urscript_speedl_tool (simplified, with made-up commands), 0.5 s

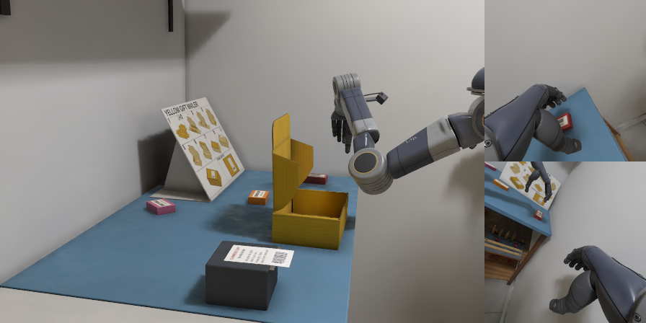R 773 298 1590, -25 95 18, -78 -31 55, 76, tips 15 1 124, 21 92 125, 4 92 125, -13 93 121, -28 94 107. L 335 284 1596, 2 99 13, -19 13 -97, 81, tips 15 1 124, 21 -94 125, 4 -95 125, -12 -95 122, -28 -96 106. Base. Camera 1253, 0 21 98, 100 -1 0

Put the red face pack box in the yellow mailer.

right: speedl(in_tool([0.000, 0.000, 0.000, 0.00, 0.00, 0.00]), a=5)
right: rq_move(54)
right: set_thumb([0.000, 0.000, 0.000])
right: set_index([0.000, 0.000, 0.000])
right: set_middle([0.000, 0.000, 0.000])
right: set_ring([0.000, 0.000, 0.000])
right: set_little([0.000, 0.000, 0.000])
left: speedl(in_tool([-0.175, -0.112, 0.143, -0.21, 0.03, 0.20]), a=5)
left: rq_move(39)
left: set_thumb([0.000, 0.000, 0.000])
left: set_index([0.000, 0.000, 0.000])
left: set_middle([0.000, 0.000, 0.000])
left: set_ring([0.000, 0.000, 0.000])
left: set_little([0.000, 0.000, 0.000])
set_base([0.000, 0.000, 0.000])
